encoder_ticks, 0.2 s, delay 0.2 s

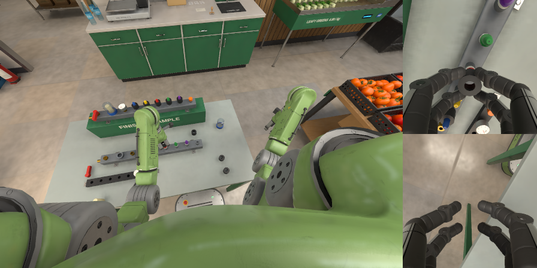R joints 41 -4 50 68 117 152 -39, 404 -478 971, 0 0 -100, -42 91 0, 22, tips 18 -19 146, 18 19 147, -18 19 146, -18 -19 146. L joints -8 -13 41 87 115 153 147, 441 145 938, 0 0 -100, -92 -39 0, 11, tips 19 13 145, 18 -14 145, -18 -13 145, -18 13 145. Torso joints 804. Base. Head -10 62. Camera 96 -13 1632, 46 -8 -88, -18 -98 0
2514,2000,2619,2824,3378,3774,1601,22,18,-19,146,18,19,147,-18,19,146,-18,-19,146,1955,1897,2512,3043,3359,3793,3716,11,19,13,145,18,-14,145,-18,-13,145,-18,13,145,804,0,0,2048,1931,2752

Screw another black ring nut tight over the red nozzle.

2514,2000,2619,2824,3378,3774,1601,22,18,-19,146,18,19,147,-18,20,147,-18,-19,147,1955,1930,2410,3074,3438,3698,3794,0,18,5,142,19,-2,140,-18,-2,141,-18,1,140,804,0,0,2048,1930,2751
